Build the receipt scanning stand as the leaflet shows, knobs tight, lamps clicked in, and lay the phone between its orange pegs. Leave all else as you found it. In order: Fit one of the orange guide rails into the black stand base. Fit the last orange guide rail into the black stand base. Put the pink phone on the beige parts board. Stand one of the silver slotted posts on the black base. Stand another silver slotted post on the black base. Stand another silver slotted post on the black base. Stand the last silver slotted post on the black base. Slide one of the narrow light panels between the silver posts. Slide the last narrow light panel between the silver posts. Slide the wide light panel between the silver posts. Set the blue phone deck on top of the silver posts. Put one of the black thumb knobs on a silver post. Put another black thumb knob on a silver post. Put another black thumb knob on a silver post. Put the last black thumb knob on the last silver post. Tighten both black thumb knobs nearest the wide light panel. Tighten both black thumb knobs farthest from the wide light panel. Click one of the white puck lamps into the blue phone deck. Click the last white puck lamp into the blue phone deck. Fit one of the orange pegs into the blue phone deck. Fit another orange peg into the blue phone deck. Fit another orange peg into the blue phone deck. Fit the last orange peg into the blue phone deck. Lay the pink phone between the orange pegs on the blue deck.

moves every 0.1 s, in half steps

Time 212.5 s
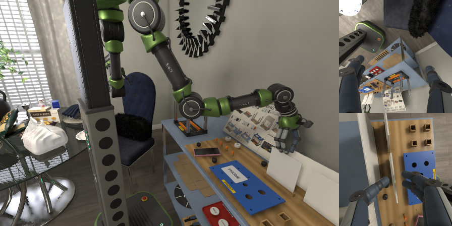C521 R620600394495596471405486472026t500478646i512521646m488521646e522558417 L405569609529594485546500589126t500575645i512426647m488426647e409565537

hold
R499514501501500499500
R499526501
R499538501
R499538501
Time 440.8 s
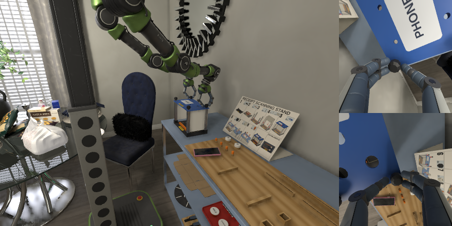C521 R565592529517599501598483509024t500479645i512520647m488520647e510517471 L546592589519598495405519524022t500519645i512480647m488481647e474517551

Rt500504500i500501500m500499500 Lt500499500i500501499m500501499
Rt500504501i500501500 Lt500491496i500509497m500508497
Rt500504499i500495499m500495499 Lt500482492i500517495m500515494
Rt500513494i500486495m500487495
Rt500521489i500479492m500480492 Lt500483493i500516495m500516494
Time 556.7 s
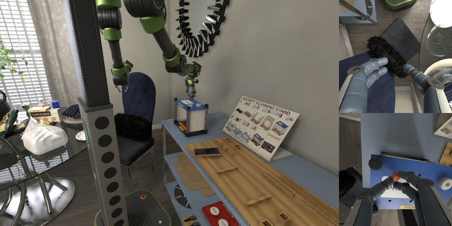C521 R543590576506599490554488417000t500490645i512513648m488501644e509519491 L392587630500600500402500479033t500525645i512475646m488475647e414546549

R500508497
R500510497
R500510497
R498512496
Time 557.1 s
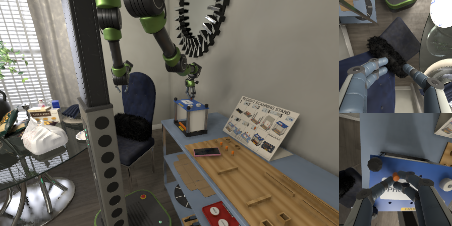C521 R544592576506599489554488417000t500490645i512513648m488501644e510519491 L392587631500600500402500479033t500525645i512475646m488475647e414546549

R498512496
R498510496
R498508496
hold
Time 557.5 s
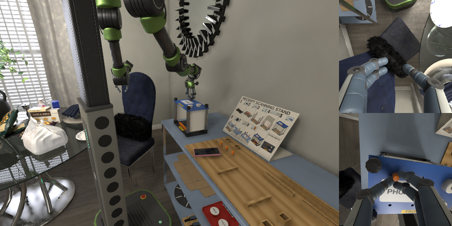C521 R544593576506599489554488417000t500490645i512513648m488501644e510518492 L392587630500600500402500479033t500525645i512475646m488475647e414546549

hold
hold
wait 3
R497500494
hold
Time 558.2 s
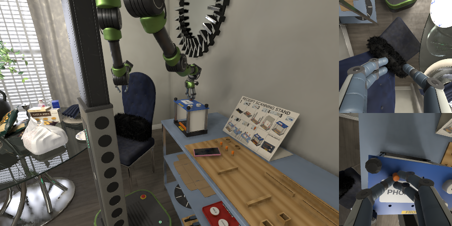C521 R544594576506599490554488417000t500490645i512513648m488501644e510518491 L392587630500600500402500479033t500525645i512475646m488475647e414546549

hold
hold
hold
Rt500503499i500492497
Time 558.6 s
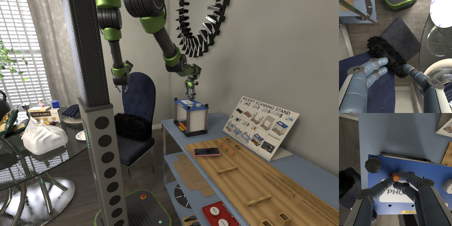C521 R543594576506599490554488417000t500490645i512513648m488501644e510519491 L392587630500600500402500479033t500525645i512475646m488475647e414546549

R498498496t500500501i500499500m500499500
Rt500498500i500501500m500502500
Rt500497500i500502500m500503500
Rt500496500i500503499m500505500
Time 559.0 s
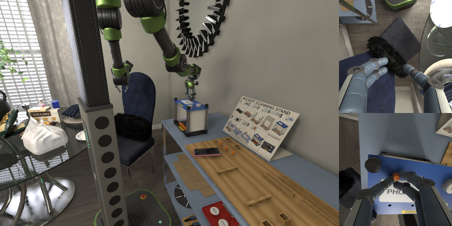C521 R543594576506599490554488417003t500489645i512515648m488502643e510519491 L392587630500600500402500479033t500525645i512475646m488475647e414546549

Rt500491500i500506499m500512501
Rt500486500i500508498m500516502
Rt500485500i500505499m500514502
Rt500487501m500509502
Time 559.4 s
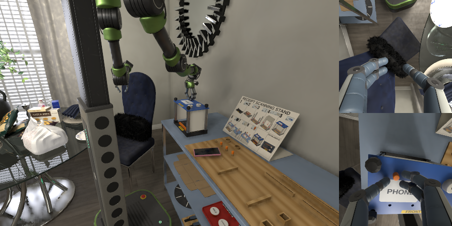C521 R543594576506599490554488417024t500478644i512522647m488517645e510519491 L392587630500600500402500479033t500525645i512475646m488475647e414546549

hold
hold
R500500497
Rt500497502m500501500
R500498497
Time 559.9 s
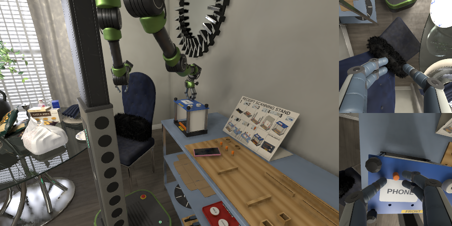C521 R543593576506599490554488417032t500473645i512522647m488521646e510519491 L392587630500600500402500479033t500525645i512475646m488475647e414546549

Rt500498502
Rt500499501
R498500496t500500501
hold
Rt500501501
Rt500501500
Rt500501500
R500484494t500501500
R500454489t500502499
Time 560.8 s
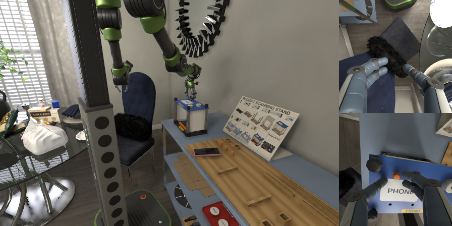C521 R543593576506599490554488417030t500474646i512522647m488522646e510519491 L392587631500600500402500479033t500525645i512475646m488475647e414546549

R506432467
R510428430t500502499
R518446390500500500500
R523466365
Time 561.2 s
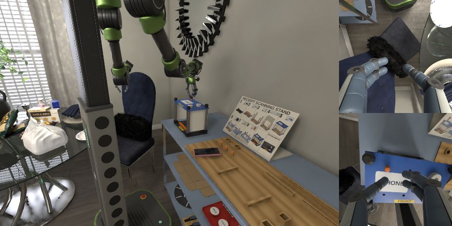C521 R545583568506599490554488417028t500476645i512522647m488522646e508527483 L392587631500600500402500479033t500525645i512475646m488475647e414546549

R524484352
R525494348
R526500346
R528504348
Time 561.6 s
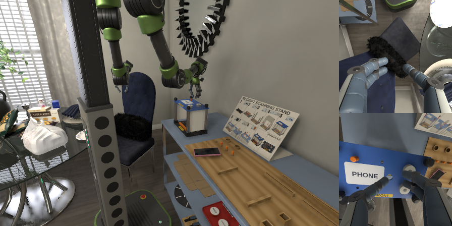C521 R549581546506599491554489417028t500477645i512522647m488522646e504538467 L392586630500600500402500479033t500525645i512476646m488475647e414546549

R529510349
R532518349
R536530353
R541542357
